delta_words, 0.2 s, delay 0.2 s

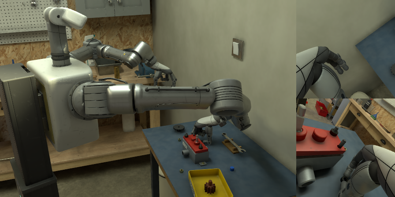R 222 689 1159, -6 100 4, -84 -7 54, 3, tips 17 37 122, 19 64 123, 6 47 76, -11 43 68. L 67 510 1415, 0 100 0, -96 0 -27, 69, tips 12 -8 134, 25 -93 136, 7 -93 135, -11 -43 71. Base. Camera 692, -1 37 93, 100 4 0

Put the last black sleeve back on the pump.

R left 1 up 53 near 1 tipaway 0 close 3t500507498i501494497m500500495r500501495 L right 0 open 1t500500500i500500500m500500500r500500500 B500500500
